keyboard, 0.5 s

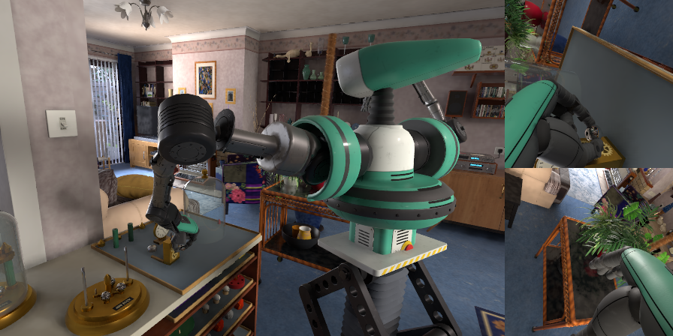R 534 0 1240, 1 100 1, -47 0 88, 96, tips 15 -12 123, 21 106 124, 4 106 125, -13 107 122, -28 104 102. L -208 452 807, -29 91 30, -72 0 -69, 7, tips 15 -31 124, 15 -62 125, 7 -44 67, -10 -40 59, -21 -39 54. Base. Camera 1332, 1 22 97, 100 -4 0

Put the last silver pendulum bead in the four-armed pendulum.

L> r26 s1 x7 middle 0 -1 -3 ring 0 -1 -2 little 0 -1 -1
